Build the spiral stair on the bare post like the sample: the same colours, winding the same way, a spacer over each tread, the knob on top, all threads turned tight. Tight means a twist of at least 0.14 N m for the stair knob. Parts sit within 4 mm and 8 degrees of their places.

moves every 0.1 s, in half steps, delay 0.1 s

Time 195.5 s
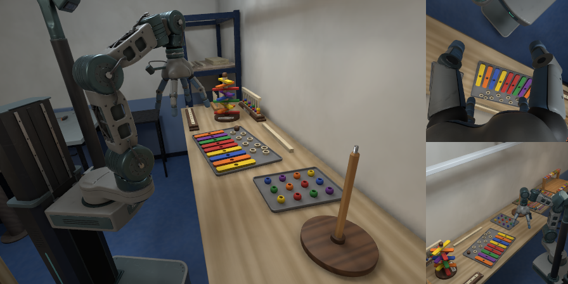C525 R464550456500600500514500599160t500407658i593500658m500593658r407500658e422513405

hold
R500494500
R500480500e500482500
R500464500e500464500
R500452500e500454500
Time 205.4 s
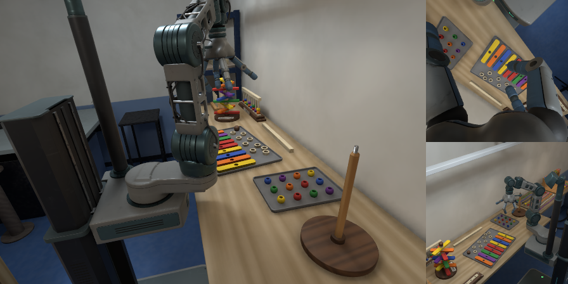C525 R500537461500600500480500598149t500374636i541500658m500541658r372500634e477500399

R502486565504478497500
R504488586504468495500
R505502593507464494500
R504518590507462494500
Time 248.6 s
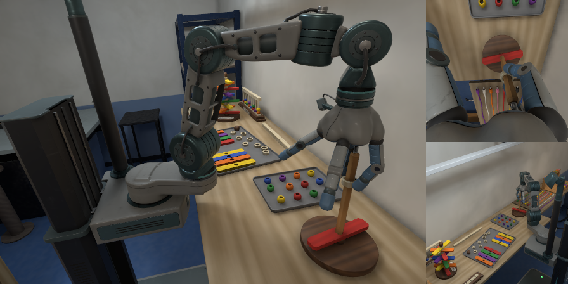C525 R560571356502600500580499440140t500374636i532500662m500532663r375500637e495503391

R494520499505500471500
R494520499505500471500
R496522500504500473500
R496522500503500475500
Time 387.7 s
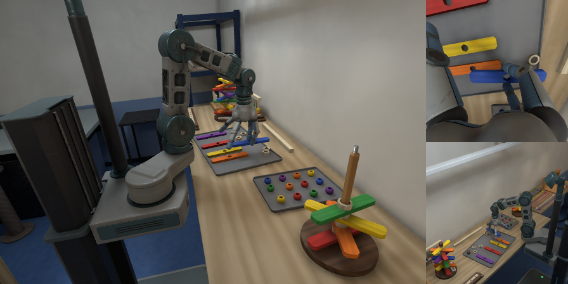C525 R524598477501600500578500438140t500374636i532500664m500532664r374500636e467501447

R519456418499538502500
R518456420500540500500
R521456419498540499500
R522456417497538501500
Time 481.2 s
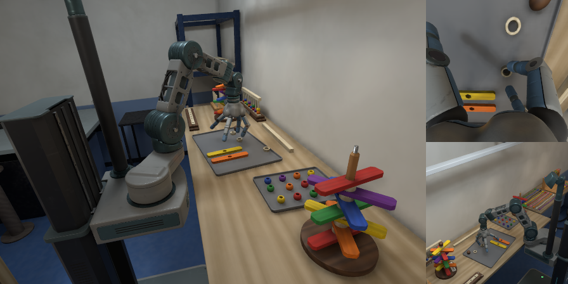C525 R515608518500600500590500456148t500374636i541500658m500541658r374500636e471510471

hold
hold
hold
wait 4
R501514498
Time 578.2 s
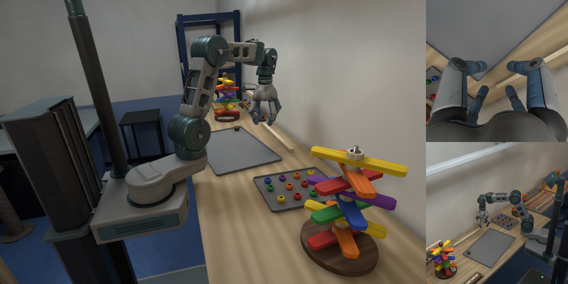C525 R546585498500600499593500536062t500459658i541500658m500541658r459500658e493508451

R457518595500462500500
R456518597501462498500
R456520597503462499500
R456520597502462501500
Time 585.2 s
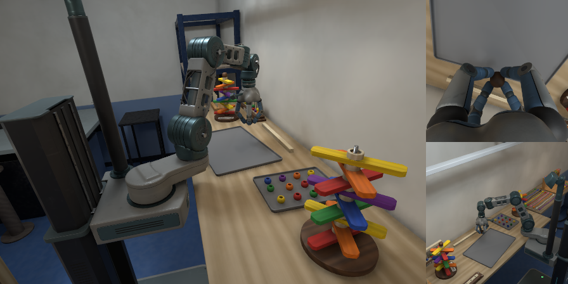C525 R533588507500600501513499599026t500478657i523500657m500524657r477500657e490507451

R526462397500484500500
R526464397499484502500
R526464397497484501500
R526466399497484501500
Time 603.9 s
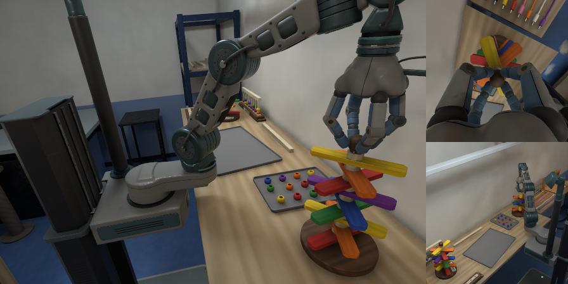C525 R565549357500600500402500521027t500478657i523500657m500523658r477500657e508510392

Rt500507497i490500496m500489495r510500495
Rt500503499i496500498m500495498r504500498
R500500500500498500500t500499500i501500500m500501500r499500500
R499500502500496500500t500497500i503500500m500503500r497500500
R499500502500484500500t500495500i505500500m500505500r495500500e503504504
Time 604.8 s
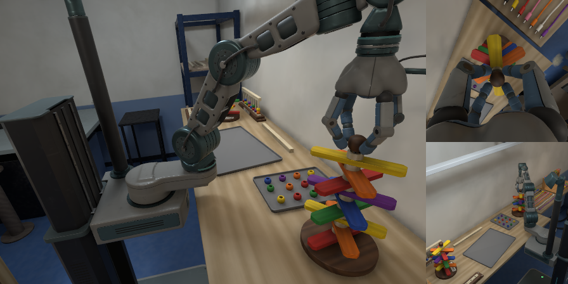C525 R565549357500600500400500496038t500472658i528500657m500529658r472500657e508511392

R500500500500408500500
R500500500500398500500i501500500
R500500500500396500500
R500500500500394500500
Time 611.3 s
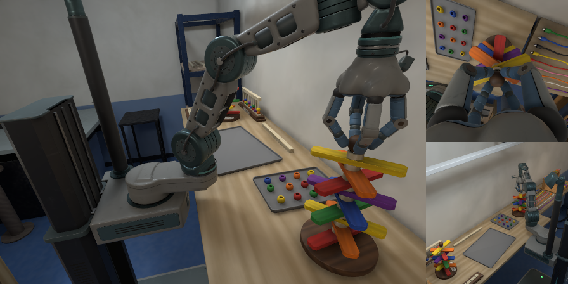C525 R565549357500600500459500409027t500477658i523500657m500523658r477500657e506509390

R500498500500608500500
R499498502500608500500
R500498500499608502500
R500498500499604502500
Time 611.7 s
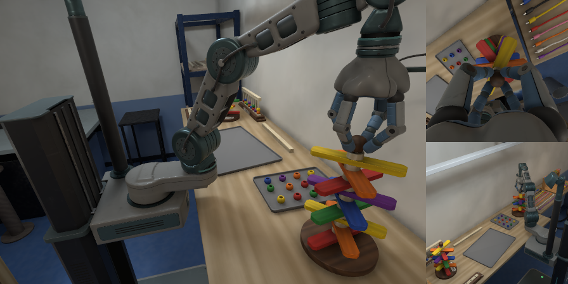C525 R565549357500600501407500464027t500477658i523500657m500523658r477500657e507510392

R500498500498586499500
R499498502498562499500
R500498500500534500500
hold
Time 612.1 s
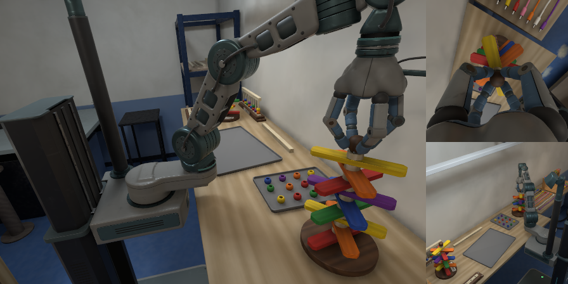C525 R565549357500600500402500518027t500477658i523500657m500523658r477500657e508510393

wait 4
R500496500
hold
hold
Rt500504498i494500498m500493497r506500498
Rt500499500i499500500m500499500r499500500
Rt500498500i502500500m500502500r498500500
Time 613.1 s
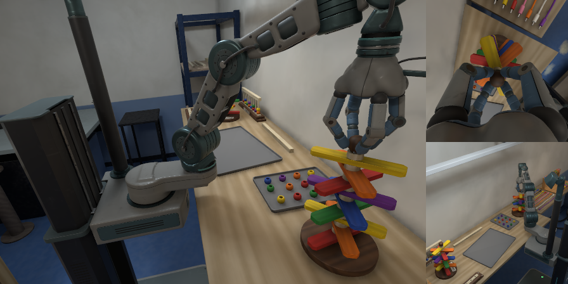C525 R565549357500600500402500520027t500477658i523500657m500523658r477500657e508511392

R500498500500494500500t500496500i504500500m500504500r496500500
R500500500500476500500t500496500i504500500m500504500r496500500
R500500500500454500500i503500500m500503500r497500500
R500500500500428500500i501500500e502502501
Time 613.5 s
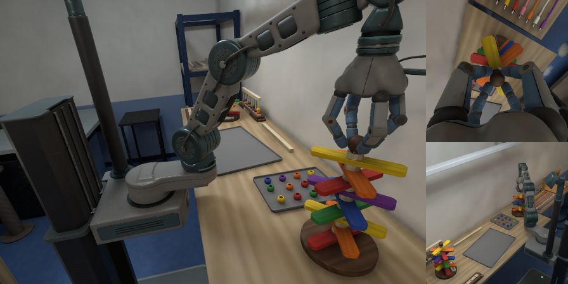C525 R565549357500600500401500513034t500473658i527500657m500527658r474500657e508510392

R499500502500406500500m500501499
R499500502500396500500
R500500500500392500500
R499500497500392500500
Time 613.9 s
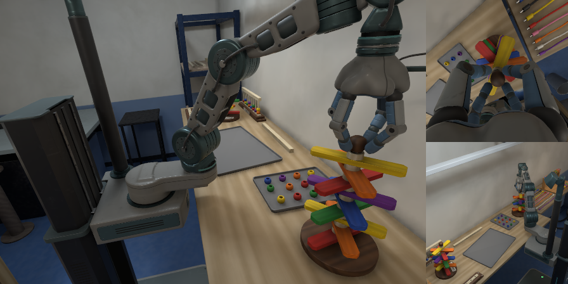C525 R565549357500600500412500453038t500472658i528500657m500528658r472500657e508510392

R500500500500392500500
R499500502500392500500
R500500500500392500500
R500500500500392500500
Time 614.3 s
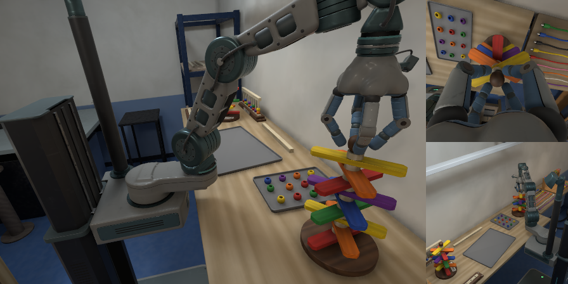C525 R565549357500600500470500405038t500472658i528500657m500529657r472500657e506509391

R500500500502394501500
R500500500502394501500
R500500500500392500500
R500498500500392500500
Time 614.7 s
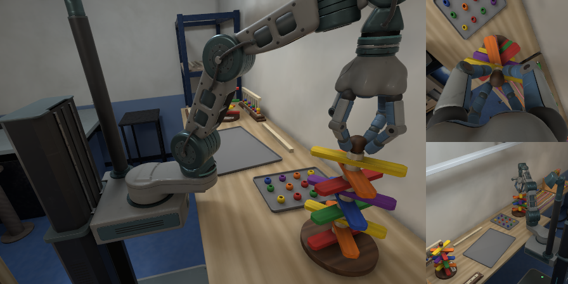C525 R565549357500600500545500411038t500472658i528500657m500529657r472500657e505508389

R500498500500392500500
R500500500500392500500
R500500500500392500500
R500500500500394500500
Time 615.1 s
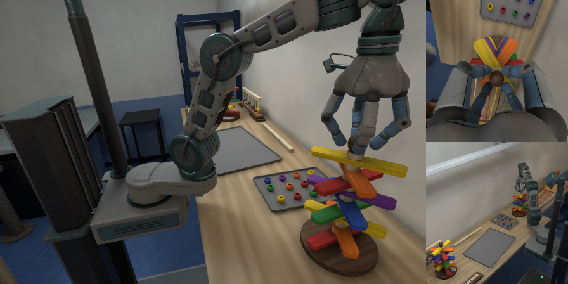C525 R565549357500600500595500468038t500472658i528500657m500529657r472500657e504507387

R500500500500394500500
R500500500500392500500
R500500500500392500500
R500500500500392500500
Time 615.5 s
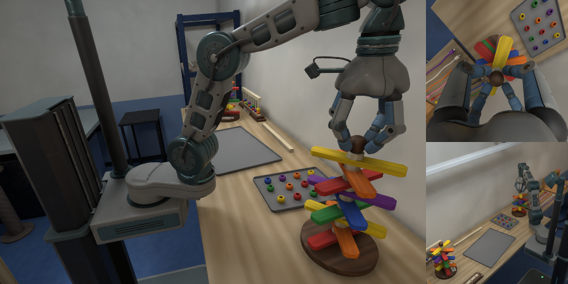C525 R565549357500600500590500543038t500472658i528500657m500529657r472500657e502506384

R500500500500392500500
R498500499500394500500
R498500499500394500500
R500500500500392500500
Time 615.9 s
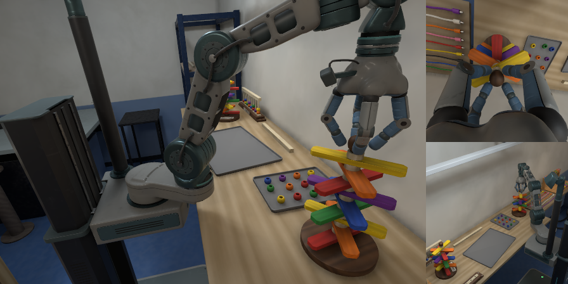C525 R565549357500600500534500594038t500472658i528500657m500529657r472500657e501506381

R500500500500392500500
R500500500500392500500
R500498500500396500500
R500498500500414500500
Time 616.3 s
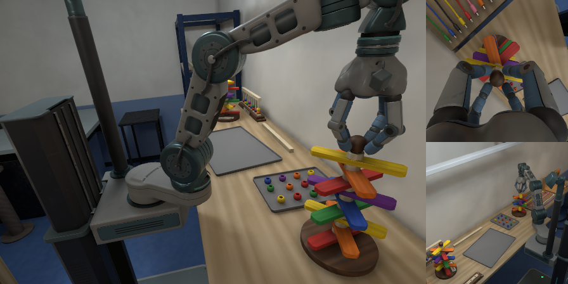C525 R565549357500600500458500591038t500472658i528500657m500529657r472500657e500506378

R500500500500438500500
R500500500500466500500
hold
hold
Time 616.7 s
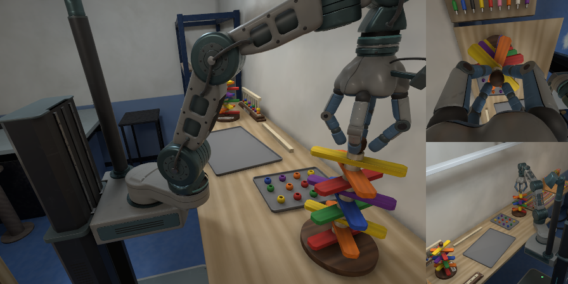C525 R565549357500600500421500562038t500472658i528500657m500529657r472500657e500507377

hold
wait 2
R500502500
hold
hold
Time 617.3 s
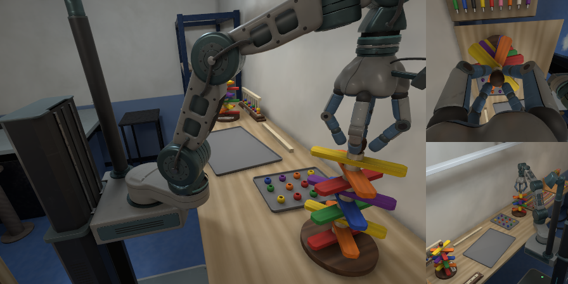C525 R565549357500600500421500561038t500472658i528500657m500529657r472500657e500507377

hold
Rt500506500i495500500m500495500r505500500
hold
R500500500500502500500t500506500i495500500r505500500
Rt500501499i495500500m500495500r505500500
Rt500502499i498500499m500499499r502500499
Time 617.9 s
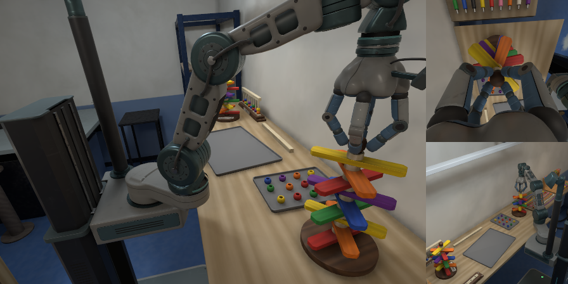C525 R565549357500600500421500562029t500476658i524500658m500525657r476500658e500507377

R499502502500504500500t500506497i494500497m500494497r506500497
R500502500500522500500t500509496i490500495m500490495r510500495
R500500500500546500500t500510496i487500494m500488495r512500494
R499500502500574500500i488500495
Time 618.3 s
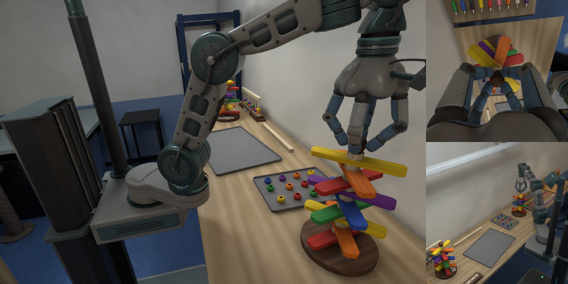C525 R565549357500600500426500567027t500477657i523500657m500523657r477500657e500507377

R499500502500594500500
R499500502500604500500t500508497r511500495
R499500502500608500500
R499500502500608500500
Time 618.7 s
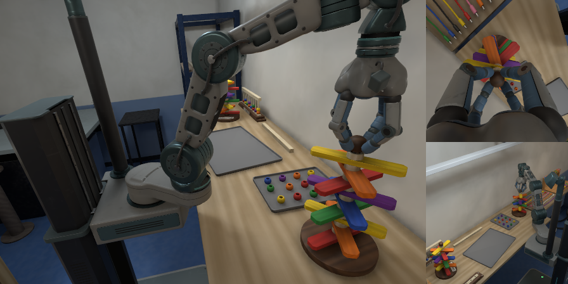C525 R565549357500600500478500598026t500478657i523500657m500523657r477500657e500506379

R499500502500608500500
R499500502500608500500
R499500502500608500500
R500500500500606500500
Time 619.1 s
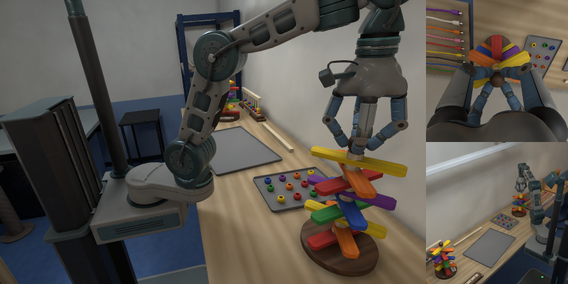C525 R565549357500600500553500585026t500478657i523500657m500523657r477500657e501506382

R502500501500606500500
R502500501500608500500
R502500501500608500500
R502500501500606500500
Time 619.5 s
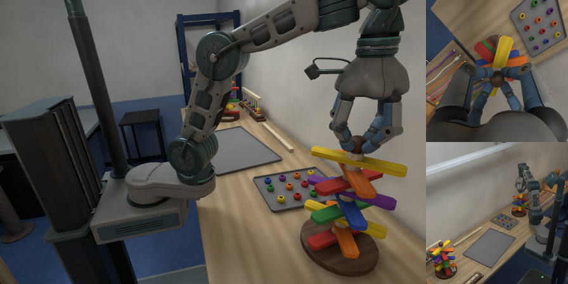C525 R565549357500600500597500524026t500478657i523500657m500523657r477500657e502506385

R502500501500606500500
R500500500500608500500
R500500500500608500500
R502500501500608500500
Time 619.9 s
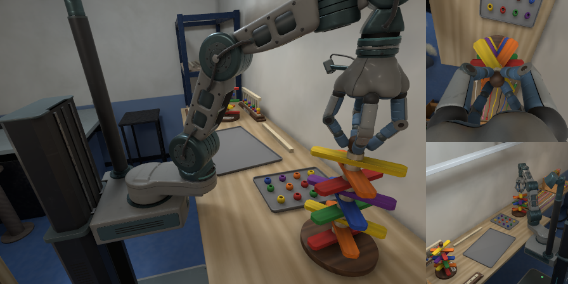C525 R565549357500600500586500449026t500478657i523500657m500523657r477500657e504507387

R502500501500608500500
R500500500498606499500
R500500500498606499500
R500500500500608500500
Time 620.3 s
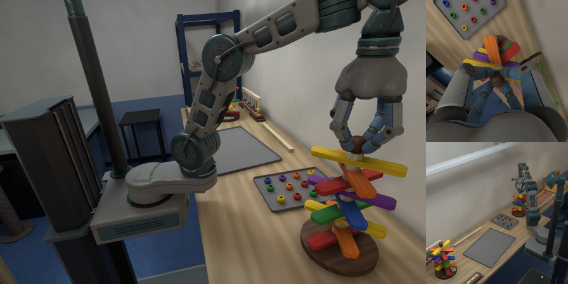C525 R565549357500600500526500404026t500478657i523500657m500523657r477500657e505508389

R500500500500608500500
R500500500500608500500
R500500500500608500500
R500500500500608500500
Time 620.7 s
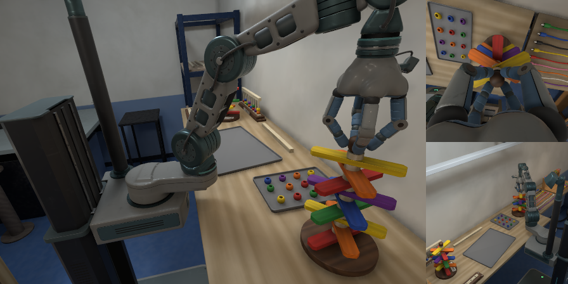C525 R565549357500600500451500413026t500478657i523500657m500523657r477500657e506509391

R500500500500606500500
R500500500500606500500
R500500500500604500500
R500500500499586502500
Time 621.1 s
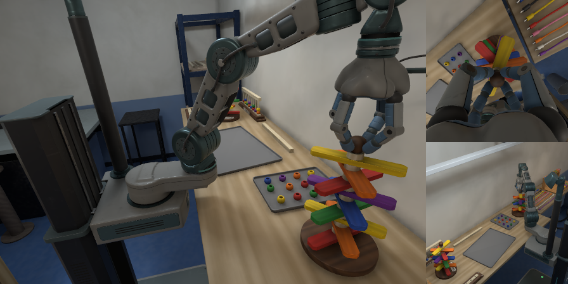C525 R565549357500600500404500471026t500478657i523500657m500523657r477500657e508510392

R499500502499562502500
R499500502500534500500
hold
R500500500500502500500
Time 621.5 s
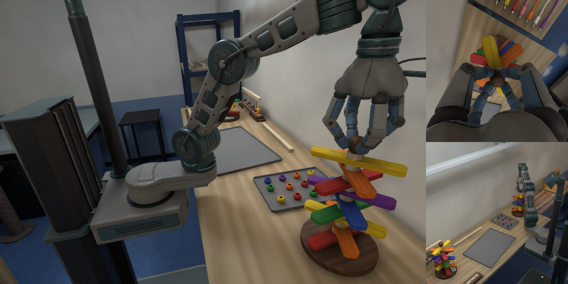C525 R565549357500600500402500518026t500478657i523500657m500523657r477500657e508510392

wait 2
Rt500504499i494500498m500494498r506500498
Rt500499500i500500499m500499500r501500500
R499500502500498500500t500498500i502500500m500502500r498500500
R500500500500494500500t500496500i504500500m500504500r496500500
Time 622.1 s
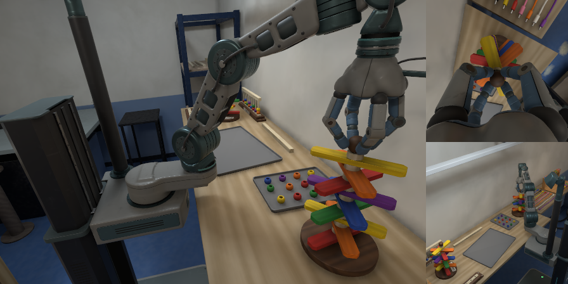C525 R565549357500600500402500519028t500476658i524500657m500524657r477500657e508510392

R500500500500478500500m500504500e504504502
R500500500500454500500m500503500
R500500500500426500500t500498500m500501500
R500500500500404500500i501500500r499500500
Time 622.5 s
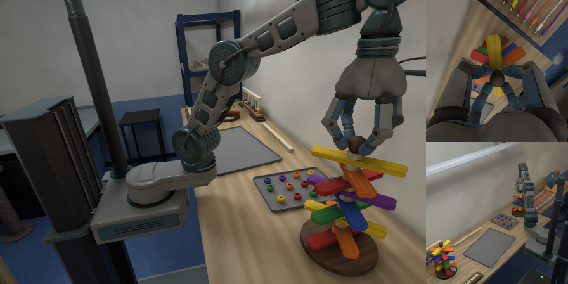C525 R565549357500600500400500495036t500473658i527500657m500528657r473500657e508511393

R500500500500394500500m500501500r499500500
R500500500500390500500i501500500r499500500
R500500500500390500500r499500500
R500500500500390500500
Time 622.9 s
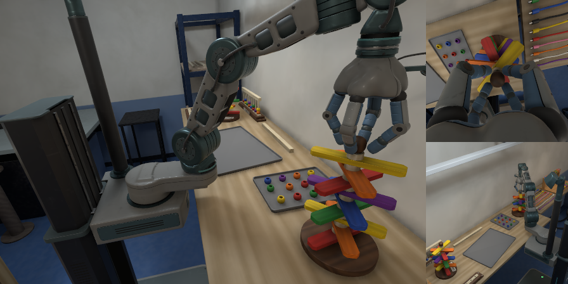C525 R565549357500600500431500428038t500472658i528500657m500528657r472500657e507509392

R500498500500390500500
R500500500502390501500
R498500499502392501500
R500500500500392500500
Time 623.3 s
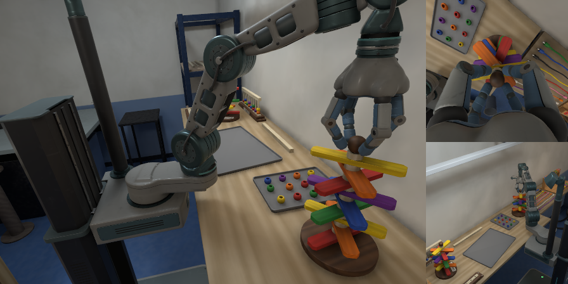C525 R565549357500600500503500400038t500472658i528500657m500529657r472500657e506508390

R499498502500390500500
R500500500500390500500
R501502498500390500500
R500500500500390500500
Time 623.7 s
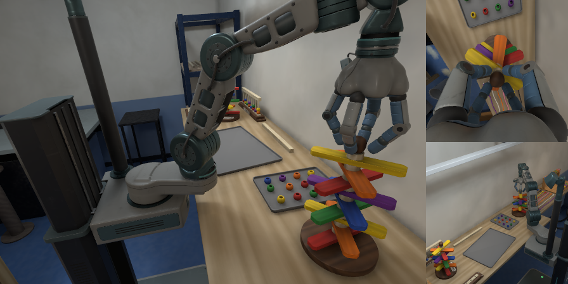C525 R565549357500600500573500432038t500472658i528500657m500529657r472500657e504507388

R499500502500390500500e498498495
R500500500502396501500
R500500500500414500500
R501500498500436500500
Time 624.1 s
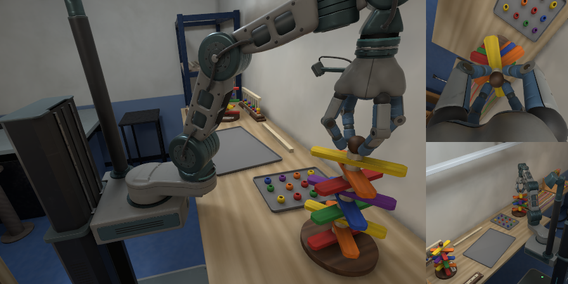C525 R565549357500600500600500501038t500472658i528500657m500529657r472500657e503507387

R500500500500464500500
hold
hold
hold
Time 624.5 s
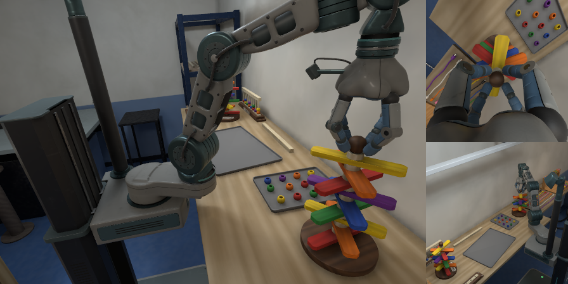C525 R565549357500600500597500523038t500472658i528500657m500529657r472500657e503507386

R500498500t500506500i495500500m500495500r505500500
hold
R500498500500502500500t500506500i495500500m500495500
Rt500501499i495500500m500495500r505500500
R500500500500502500500t500500499i498500500m500498500r501500500
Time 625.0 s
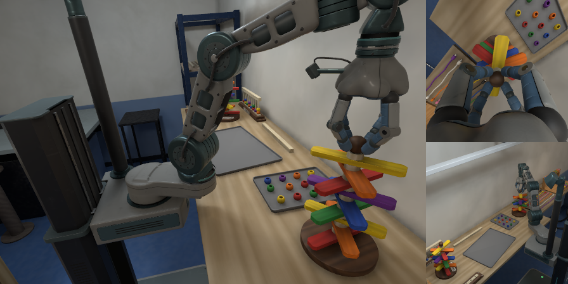C525 R565549357500600500598500522030t500476658i524500658m500525657r475500658e503507386

R500500500500504500500t500507497i493500497m500493497r507500497
R500500500500516500500t500512495i486500493m500486493r514500493
R500500500500530500500t500515494i480500490m500480490r520500490
R500498500500536500500t500514494i481500490m500481490
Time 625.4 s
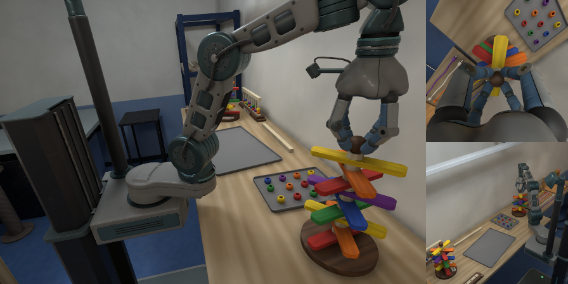C525 R565549357500600500599500517027t500477657i523500657m500523657r477500657e503507386

R500498500500536500500
R500498500500524500500
hold
hold
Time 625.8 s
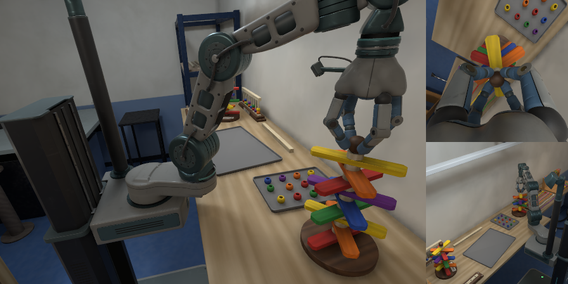C525 R565549357500600500600500494026t500478657i522500657m500523657r477500657e503507387

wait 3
R500496500
hold
hold
R500496500500514500500
R500498500500530500500
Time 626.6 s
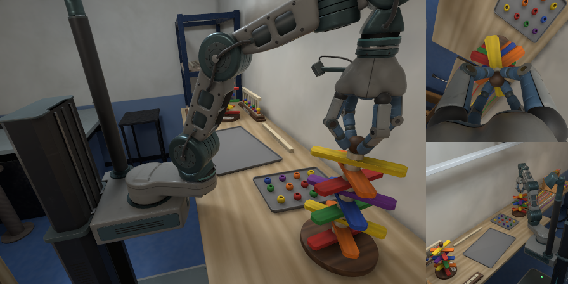C525 R565549357500600500600500493026t500478657i522500657m500523657r477500657e503507386

R500498500500538500500
R500498500500538500500
R500498500500538500500
R500498500498538499500
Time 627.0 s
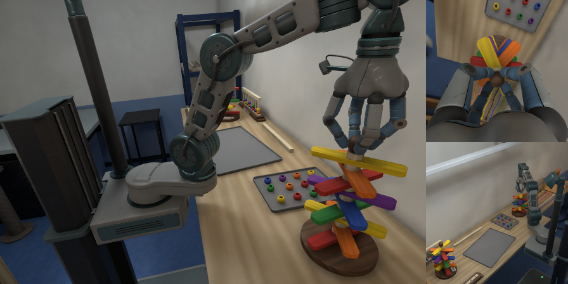C525 R565549357500600500594500467026t500478657i522500657m500523657r477500657e504507387

R500498500498536499500
R500498500500536500500
R500498500500538500500
R500498500500538500500
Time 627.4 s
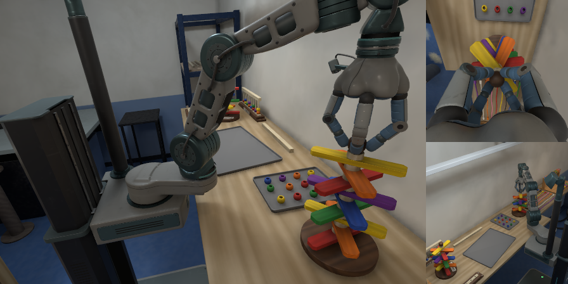C525 R565549357500600500582500443026t500478657i522500657m500523657r477500657e504507388

R498498499501536498500
R498498499500536500500
R500498500500536500500
R500498500500538500500
